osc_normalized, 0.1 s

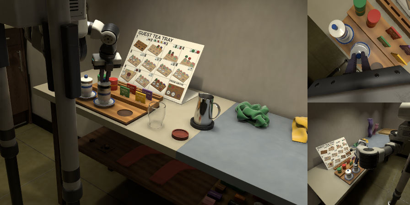R 561 152 138, 17 30 -94, 87 -50 0, 15. Base. Camera -326 -719 611, 75 51 -42, 59 -80 7

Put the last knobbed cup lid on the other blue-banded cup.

[0.000, -0.006, -0.036, 0.000, 0.000, 0.000, 1.00, 0.000, 0.000, 0.000]
